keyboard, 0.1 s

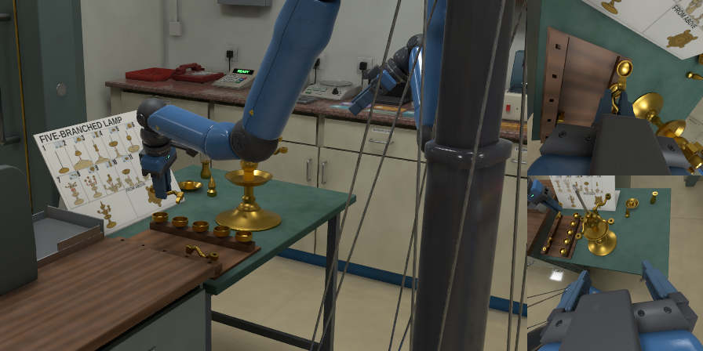R 256 349 1859, -69 71 14, 20 0 98, 94. L -242 539 1670, 4 94 33, 33 -32 89, 16. Base. Camera 673, 1 28 96, 100 -2 0

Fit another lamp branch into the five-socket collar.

L> d11 r15 w13 i5 q1 l1 x16
